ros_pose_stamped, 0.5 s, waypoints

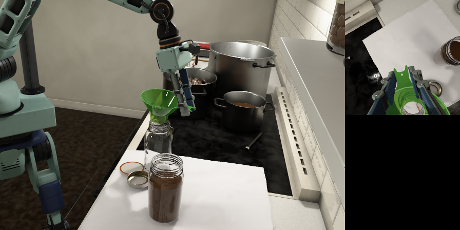R 495 446 257, 30 17 -94, 50 -87 0, 30. Camera 1205 -120 663, -73 53 -43, 56 83 6
pose: {position: {x: 0.4950, y: 0.4464, z: 0.2571}, orientation: {x: -0.951, y: -0.254, z: -0.172, w: 0.045}}
gripper: {position: 0.0303}

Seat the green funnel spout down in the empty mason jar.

pose: {position: {x: 0.4958, y: 0.4481, z: 0.2483}, orientation: {x: -0.951, y: -0.254, z: -0.172, w: 0.046}}
gripper: {position: 0.0000}
